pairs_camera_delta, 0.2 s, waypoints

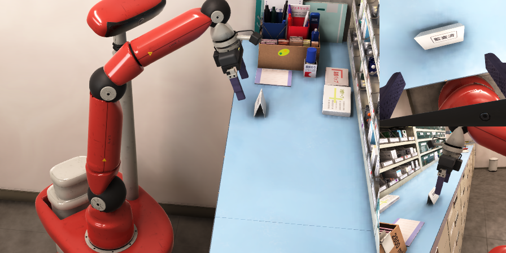R 144 -115 1732, 35 80 49, -15 56 -81, 104. Camera 1822, -1 -82 -57

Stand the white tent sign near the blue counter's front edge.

position x=+22 y=+21 z=+7 rotation rx=+0.0 ry=-0.4 rz=-0.3
